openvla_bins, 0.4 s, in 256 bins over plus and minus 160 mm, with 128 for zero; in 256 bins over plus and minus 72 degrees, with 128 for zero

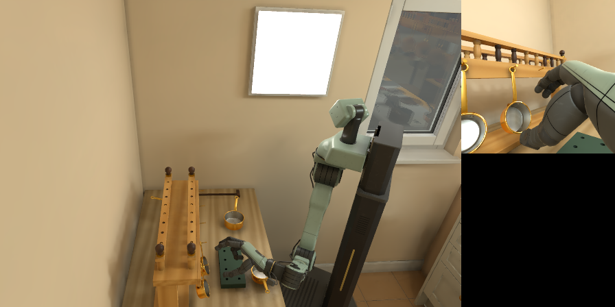R -27 411 1284, -91 34 22, -27 -92 28, 81, tips 20 6 149, 31 106 150, 8 107 150, -13 48 79. Base. Camera 1147, 5 -86 -51

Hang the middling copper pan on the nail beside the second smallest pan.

129 103 113 128 128 128 180 128 128 128 128 128 128 128 128 128 128 128 128 128 128 128
